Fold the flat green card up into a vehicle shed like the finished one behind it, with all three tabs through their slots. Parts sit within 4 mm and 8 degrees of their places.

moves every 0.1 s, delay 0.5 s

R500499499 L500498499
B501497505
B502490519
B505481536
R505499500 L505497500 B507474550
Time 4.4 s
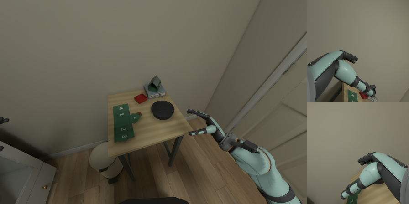C542 R536577309402502518518492598081t513490603i518589604m503590605e606612220 L392564290581494558558521421081t513510603i518411604m503411605e409619205

B509470559
B509468561
B508470556
B507476547
B505484532
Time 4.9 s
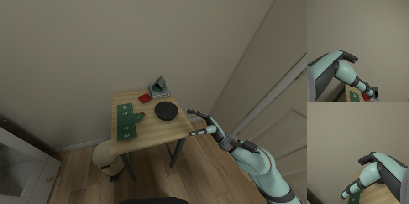C542 R537577309402502518518492598081t513490603i518589604m503590605e607612218 L393564290582493558558521421081t513510603i518411604m503411605e409619207

B502493514
hold
hold
hold
hold
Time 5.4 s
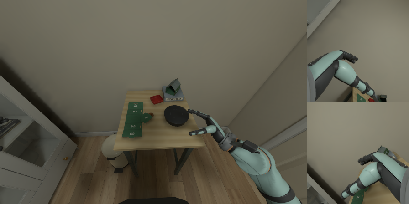C542 R536577309402502518518492598081t513490603i518589604m503590605e604612219 L392563290581494558557521421081t513510603i518411604m503411605e406619205

hold
Lt503499501i500498499
Lt526483502i501492496m500494499
Lt546457492i503478487m500485496
Lt545434475i504472481m500471488
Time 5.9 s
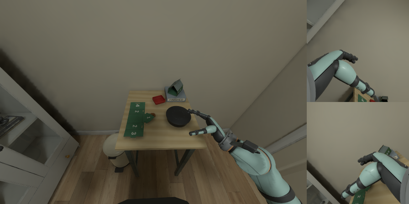C542 R537577309402502518518492598081t513490603i518589604m503590605e607612221 L392564290581493558558521421081t513510603i518411604m503411605e409619205

Lt517425462i504476481m500472486
Lt490441466i502487488
Li501496495m500491492
Lt490491496i500498498m500495495
Lt495501505i501504504m500514510
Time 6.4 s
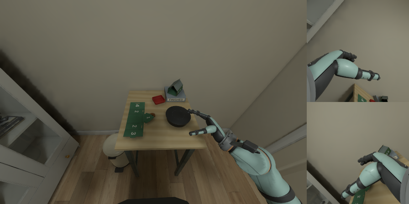C542 R536577309402502518518492598081t513490603i518589604m503590605e607612220 L392564290582493558558521421073t550484602i519398598m503400603e409619205

Lt493509511i502511510m501557517
Lt486513513i502522516m501587489
Lt479515510i501521513m501571453
Lt484510504
Lt491503499i500507503
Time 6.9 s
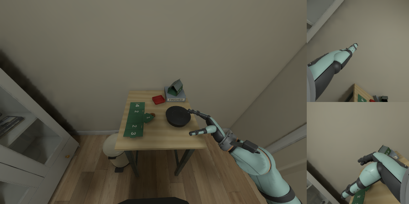C542 R536577309402502518518492598081t513490603i518589604m503590605e606612220 L392564290582494558558521421026t552416564i522381583m503374588e409619205

Lt496502501m500500492
Lt499503502
R500498499 Lt500503501
R499496499498499504500
R496492500495496510500e500501506
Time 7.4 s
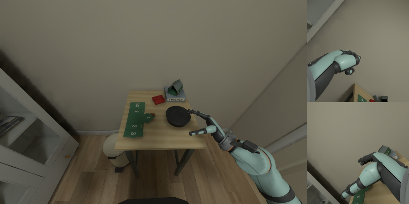C542 R536577309402502518518492598081t513490603i518589604m503590605e606612220 L392564290582494558558521421000t529432579i524406601m504467559e409619205

R493488501491493517500e502500511
R491483502486491524500e500500514
R490479503481488531500e499501517
R491476506476484537500e499501521
R493475510471482541500e498501525
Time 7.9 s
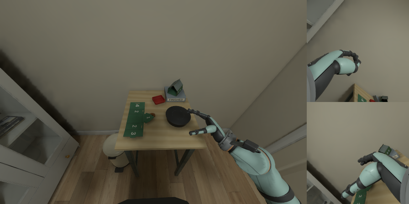C542 R536576309401498517517495598081t513490603i518589604m503590605e606612221 L392564290581494558558521421000t528434579i524408602m504467554e409619205

R495476515466480544500e498500527
R497479521461477546500e497498529
R497485527455474547500e497496532
R494492533450473548500e497494533
R491501537447473547500e497492534
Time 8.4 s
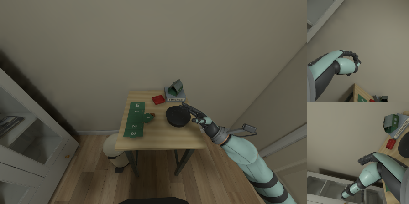C542 R531564311415447505486531594081t513490603i518589604m503590605e606613229 L392564290581494558558521421000t528435579i524408602m504467554e409619205

R486510538444473545500e497489534
R481520537442474543500e497487534
R476526533440475540500e497485534
R472531527440478537500e497483533
R470534519441482533500e496482530
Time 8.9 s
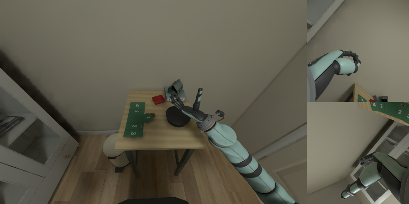C542 R530555328477414545414540532081t513490603i518589604m503590605e604612246 L392564290581494558558521421000t528435579i524408602m504467554e409619205

R470533512443485529500e496482528
R472532505446488525500e496482526
R476529499450492521500e497483523
R480524496455495517500e497483520
R483519494461497513500e497485517
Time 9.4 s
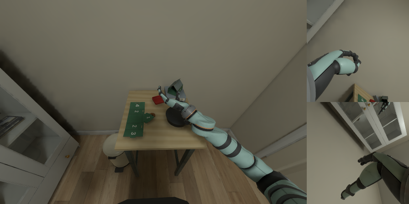C542 R518572348485492599409463483081t513490603i518589604m503590605e601605264 L392564289581494558558521421000t528435579i524408602m504467554e409619204

R487514493469498510500e497487513
R491511494476499507500e498490510
R494506495483500504500e498493507
R497502496491500502500e499496504
hold
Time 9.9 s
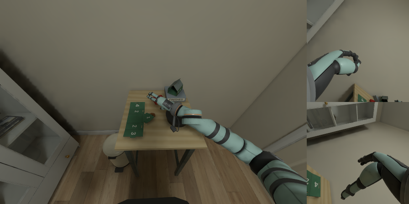C542 R503591349458563565435429526081t513490603i518589604m503590605e598597277 L392564289581494558558521421000t528435579i524408602m504467554e409619204

R501499499
hold
hold
hold
hold
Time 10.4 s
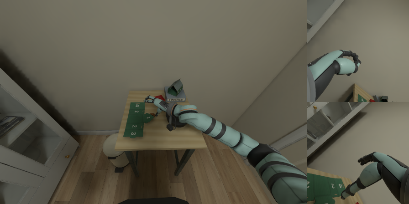C542 R499596346451577541441436549081t513490603i518589604m503590605e597593282 L392564289581494558558521421000t528435579i524408602m504467554e409619204

R501497498
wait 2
R501500500 L502500500
R501508502t500506501i500494501m500494500 L509506506497500501500
R500518504t500511501i500489501m500488500 L518513513494500502500
R500528506t500512501i500488501m500488500 L526519519491499503500
R501536508t500512500i500489500m500488500 L532524524489499504500e510506506
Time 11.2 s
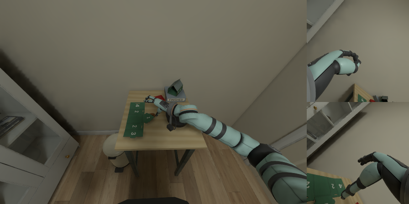C542 R499596346451577541441436549081t513490603i518589604m503590605e597593282 L392564289582494558558521421000t528435579i524408602m504467554e409619204

R501539507t500511500i500489500m500488500 L536525527488499505500e510507511
R500538504t500512500i500490500m500488500 L537523528487499505500e508506514
R501530502t500503500i500499500m500499500 L537521528487500504500e506506519
R501520501t500508499i500496499m500498499 L538520529487500504500e505506524
R501509500t500502500i500496500m500497500 L538519529487499505500e506506529
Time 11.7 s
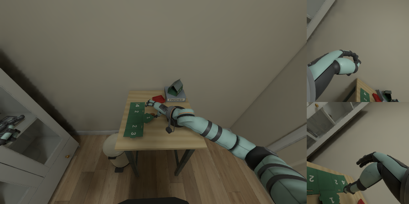C542 R499606349451577541441436549064t513501605i518577606m503578605e596596281 L401572297581502558557515419000t528435579i524408602m504467554e412620204

R500502499499500500500t500501500i500499500m500499500 L538518530487499505500e508506533
Rt500506500i500495500m500497500 L538518530486499505500e511505537
Rt500501500i500499500m500498500 L538518530486499505500e511503537
Rt500505500i500496500 L538519529487499505500e502499534
Rt500498500i500501500 L537521529487499505500e504498534
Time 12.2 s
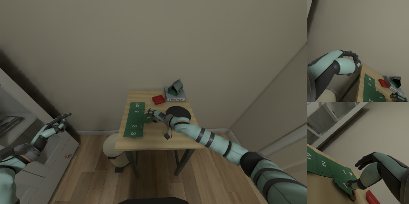C542 R499623351451576541441436549041t513514604i518566605m503568605e592601278 L422585313580522556557500418000t528435579i524408602m504467554e417624213

L536523528487500504500e505496534
L535525528488500504500e504495531
L533529526489499505500e508495528
L531532525489499504500e504494526
L529534523490500503500e505494524
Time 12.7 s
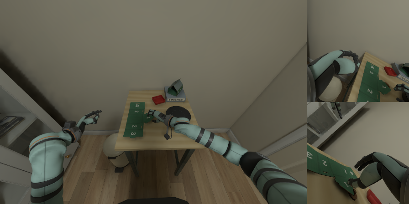C542 R499623351450577540441436549033t513517605i518562605m504564605e592601278 L443597329576543549560485421000t528435579i524408602m504467554e421626232

L526535521491500503500e505493522
L521528516493499502500e500492520
L513519511495499502500e500494514
L506510505497500501500
hold
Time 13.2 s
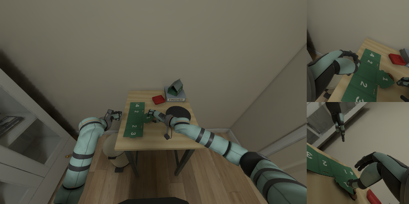C542 R499623351450577541441436549036t513515604i518564605m504564605e592601277 L461614344571558539562473426000t528435579i524408602m504467554e425623248

hold
hold
hold
hold
L499498499
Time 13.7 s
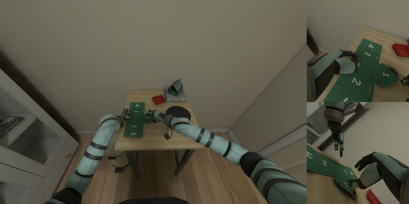C542 R499623350450577540441436549036t513515604i518564605m504564605e592601277 L470626350569564533563468430000t528435579i524408602m504467554e426620256

L499497498
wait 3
Le492497504
Le479491508
Le472487511
Le471484512
Le479487509
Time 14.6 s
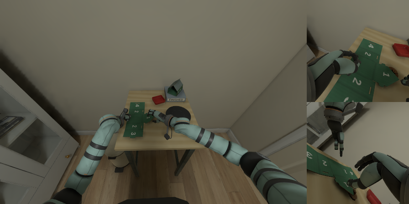C542 R499623351450577540441436549036t513515604i518564605m504564605e592601277 L470626350569564533563468430000t528435579i524408602m504467554e426620256

hold
R500499499
hold
hold
hold
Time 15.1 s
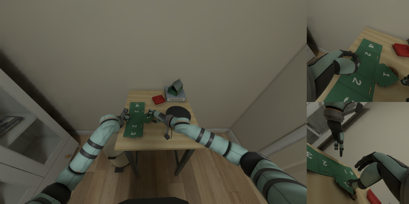C542 R499623350450577540441436549036t513515604i518564605m504564605e592601277 L470626350569564533564468430000t528435579i524408602m504467554e416615260

Re494510494
Re487520487
Re483523484
R499498499e478524481
Re471526478
R500498499e464526476
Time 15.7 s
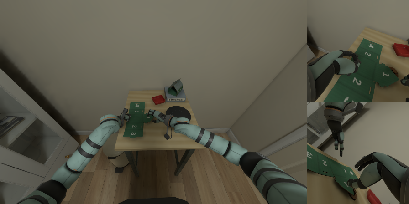C542 R499623351450577540441436549036t513515604i518564605m504564605e592601277 L470626350569564533563468430000t528435579i524408602m504467554e413614261

R500498499e457525476
R500499499e459518480
Re476508489
hold
hold
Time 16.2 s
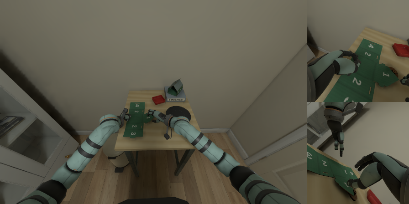C542 R498623351450577540441436549036t513515604i518564605m504564605e581614268 L470626350569564533563468430000t528435579i524408602m504467554e413614261

L508509503
L514519506
L513521505
L510518503
L506514502
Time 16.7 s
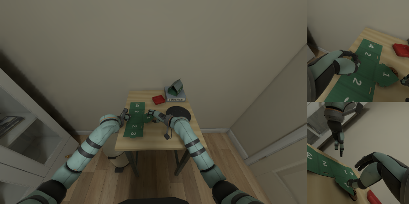C542 R499623351450577541441436549036t513515604i518564605m504564605e566621260 L470626350569564533563468430000t528435579i524408602m504467554e414614261

L502510500
L499505496
L498503492
L496502486i497501501e492502491
L494501481i495501501
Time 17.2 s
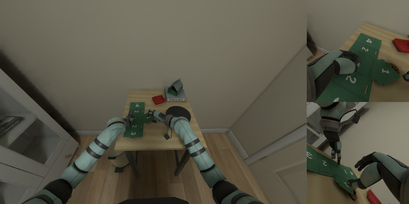C542 R498623351451577541441436549036t513515604i518564605m504564605e566621260 L475635353569564533563468430000t528435579i524408602m504467554e418616261

L494501479i494501501
L494501479i493502501
L495501483i493502501
L496501488i492503501
L498500494i493503501
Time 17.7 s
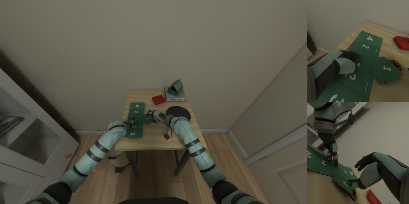C542 R498623351451577541441436549036t513515604i518564605m504564605e566621260 L474638350569564533563469429000t528435579i529407601m504467554e417617258

L499499497
Li493502501
Li493502501
Li493502501
Li493502501
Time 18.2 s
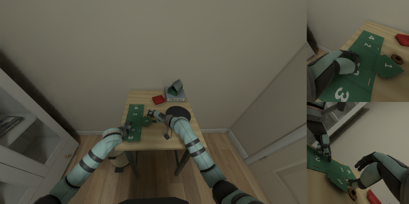C542 R498623351451577541441436549036t513515604i518564605m504564605e566621260 L472638342569564534563469429000t528435579i527407602m504467554e413619251

R501499500 Li493502501
R503503505501501500500e506497505
R505509510501502500500e511495508 Li493502501
R504517508501502500500e508497506
R501522504
R497519501
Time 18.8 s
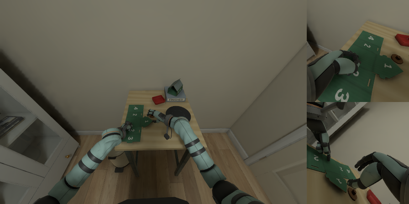C542 R498623351451577541441436549036t513515604i518564605m504564605e566621260 L472637341569564533563469429000t528435579i525408602m504467554e413619251

R496512502 Li493501500
R494506504
R492502505e498495510
R492500506e500493512 Li494502500
R492499506e499494511
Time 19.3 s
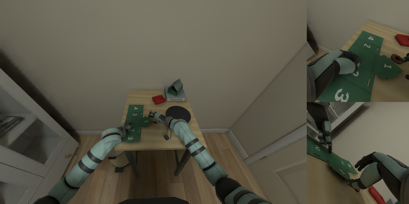C542 R500632355451576543442435550036t513515604i518564605m504564605e569620262 L471637341569564534563469429000t528435579i524408602m504467554e413619251

hold
R498499500 Li494502501
Rt500498500 Li494503501
hold
R499498500500499500500t500501500i500497500m500497500 Li494502501
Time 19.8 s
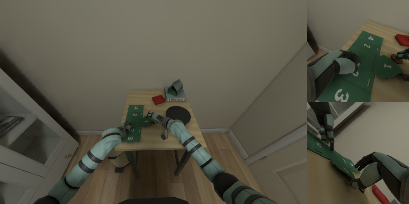C542 R496635358452576543442435550035t513516604i518564605m504564605e569618266 L472637341569564533563469429000t528435579i524407602m504467554e413619251

R498492499499495499500t500504500i500495500m500495500
R498486498499491499500i500495500m500495500 Li494502501
R496484497498487498500t500504500i500495500m500495500
R494485497497484496500t500499500i500495500m500495500
R493487498497483495500i500495500m500495500
R492489498498483495500i500494500m500495500
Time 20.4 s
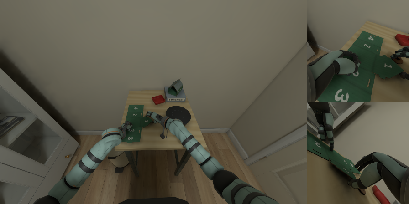C542 R495634358451577542441436549034t513516604i518562605m504562605e568617267 L472637341569564534563469429000t528435579i524408602m504467554e413619251

R492490498498484494500i500494500m500495500
R491491498498485492500i500494500m500495500
R490492498497485490500i500494500m500495500
R489493499497486489500i500494500m500495500
R488495499498488487500i500494500m500495500
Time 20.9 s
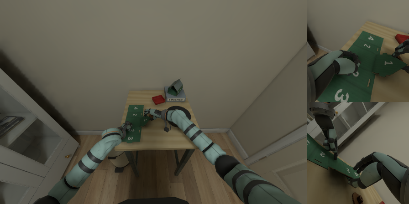C542 R492628357447582524426442534025t513517604i518554605m504554605e572609278 L471637341569564534563469429000t528435579i524408602m504467554e413619251

R487495499498491485500m500495500
R487496499498493484500t500505500i500497499m500500499
R487497499499494483500t501510499i499495498m500500499 Li495502500
R486497498500496483500t501516497i499493496m500498498
R487498499500498483500t501516496i499492496m500497498
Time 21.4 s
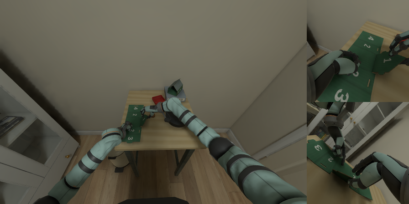C542 R487625356458591506410458513017t513516604i518545606m504547605e567597290 L472637341569564534563469429000t528435579i524408602m504467554e413619250

R489498499500499486500i500495497 Li495502501
R493498499500499491500t501510497i500493497m500496499
R497498499501500495500i499492497
Rt501510497m500497500 Li495501501
R501498499500500500500t501513497i496491496m500496500
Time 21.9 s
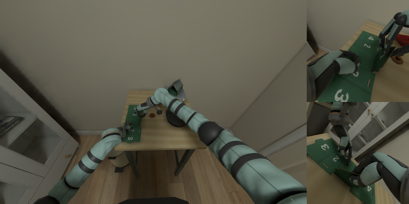C542 R481624355488599500401488502002t513526603i517537603m504543604e555584299 L472637341569564534563469429000t528435579i524408602m504467554e413619250

Rt501514496
Rt501515496i496490495m500496499
R500499499m501496499 Li495500500
Rt501515495i499492496
hold
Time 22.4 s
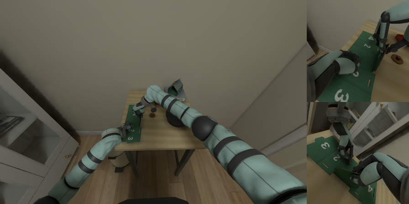C542 R478624355500600501400500502000t514527603i520536604m504539603e548578301 L472637341569564534563469429000t528435579i524408602m504467554e413619250

Li495499499
Rt500515495
Li495500500
Li495500500
hold
hold
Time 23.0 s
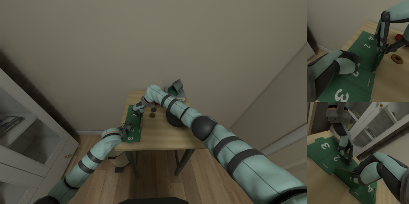C542 R478624356500600500400500502000t513527604i517537604m504537604e547578301 L472637341569564534563469429000t528435579i524408602m504467554e413619251

hold
R500500499
R500502499
R500503499
R500503499 L500500500
L500493504499501498500
L500487504499502495500
R501503499 L499485487500502493500i501500500e489498491
L499487466501501492500i504500500e486503472
L499491456501500491500e487506461
L499494454501500491500e489505457
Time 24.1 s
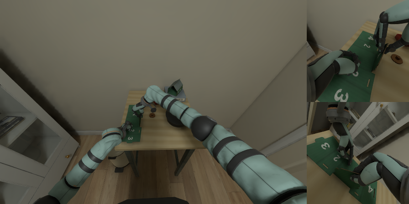C542 R478624356500600501400500502000t513527604i517537603m504537604e547578302 L472637341569564533563469429000t528435579i522407602m504467554e413619251

L501497454501500491500i501500500e490502454
L503500454501501491500
L504502457500501493500
L505505463500500495500
L505509473
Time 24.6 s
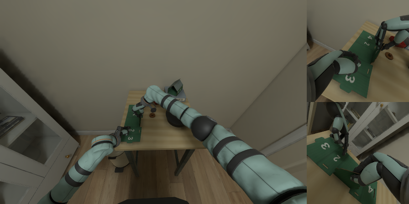C542 R478624356500600501400500502000t513527604i517537604m504537604e547578302 L471630328578553532557461427000t528435579i523408602m504467554e408619242

L504511483
L502507492500501500500
hold
hold
L501499500
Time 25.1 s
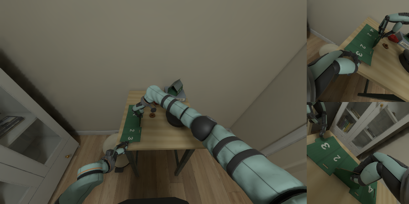C542 R478624356500600500400500502000t513527604i517537604m504537604e547578302 L473632305584542533551455427000t528435579i524408602m504467554e405620217

L501500500
L500503503
L500505506
L500504508
L501500509
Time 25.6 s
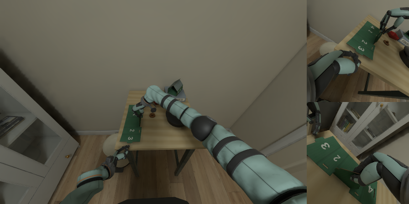C542 R478624356500600500400500502000t513527604i517537604m504537604e547578302 L473634302585542532551455426000t528435579i524408602m504467554e406619211

L501497509
L501494510499499500500
L501488512e500502517
L501483516500498501500
L505483523500495502500
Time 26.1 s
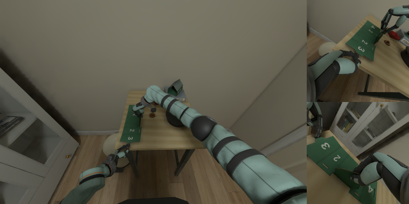C542 R478624356500600501400500502000t513527604i517537604m504537604e547578302 L473636305585542532551455426000t528435579i525409602m504467554e406619213

L510486528499493503500
L514491531498492503500
L516495532498492503500e532507533
R501503499 L518496528499492503500e530504529
L518497522499493503500i501499500e528502525
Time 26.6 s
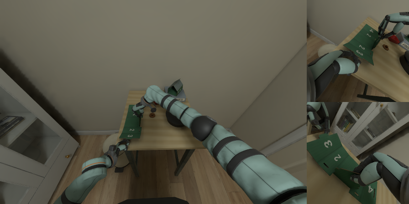C542 R478624356500600501400500502000t513527604i517537604m504537604e547578302 L474631313583543535553455428000t528435579i524408602m504467554e407621221

L515498517499496502500i502499500e515499523
L510497514500497501500e503496522
L505498511e500496516
L502499508i501500500e500498510
Le500499505
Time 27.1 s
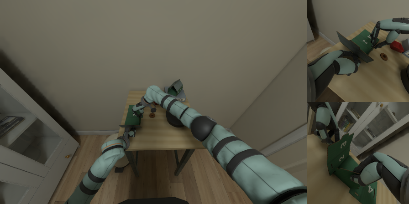C542 R478625356500600500400500502000t513527604i517537604m504537604e547578302 L482628329575549545565456438000t528435579i523408602m504467554e424626237

L501499502
Li503499499
hold
L500500500i504499499
L492498495500502500500
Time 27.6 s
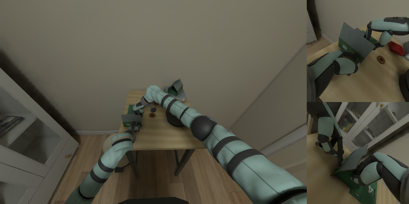C542 R478624356500600501400500502000t512527604i517537603m504537604e547577302 L485627335572550548569457442000t528435579i523408602m504467554e428624246

L481496490500504500500i504499499
L468497488500506499500i501500500e464494487
L458497490501508499500i498500500e452488486
L453498495501509499500e446481488
L452499502500511498500
L455499515501512497500
L460500527501512497500
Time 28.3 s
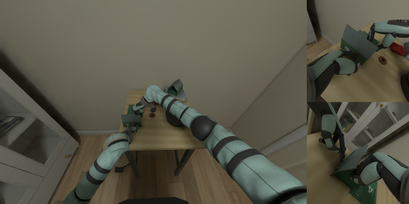C542 R478624356500600500400500502000t512527604i517537604m504537604e547577301 L481627333573550546568457440000t528435579i526407601m504467554e424624244

L470501537501511498500
L481502544501509498500
L490503547501508498500
L496503548500507499500
L502504547500506500500
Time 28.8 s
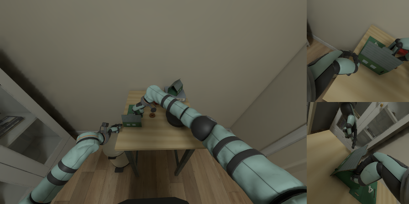C542 R478624356500600501400500502000t512527604i517537603m504537604e547578302 L457627333582547532554456428000t528435579i524407601m504467554e397613240

L506507545500505500500
L509509542500504500500
L512511537500504500500
L513510529500503501500
L513509520500502501500
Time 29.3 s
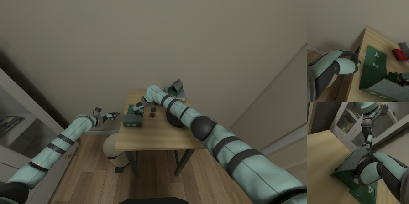C542 R478624356500600501400500502000t512527604i517537603m504537604e547578301 L447628357589543517538455419000t528435579i524407601m504467554e393601260

L510505509
hold
hold
hold
hold
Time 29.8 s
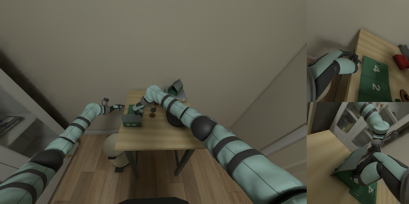C542 R478624355500600501400500502000t512527604i517537603m504537604e547578301 L450633379590542510531454416000t528435579i524407601m504467554e410596281

hold
L502499499
L503499499
hold
hold
